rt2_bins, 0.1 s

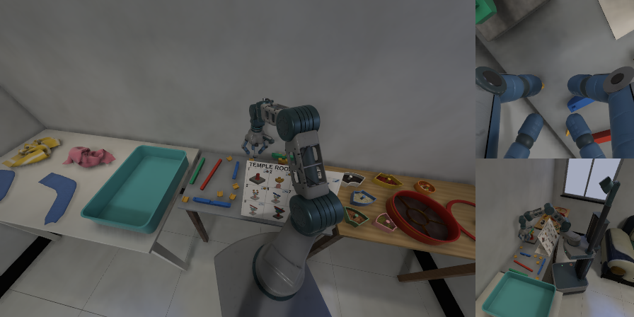R 613 -116 897, -1 1 -100, 22 98 0, 45, tips 0 -32 158, 32 0 158, 0 32 157, -32 0 158. Base. Head -15 48. Camera 16 142 1551, 65 -17 -74, -26 -97 0

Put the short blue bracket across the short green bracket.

0 131 134 125 129 128 114 183 128 128 128 128 128 128 128 128 128 128 128 128 128 128 128 128 128
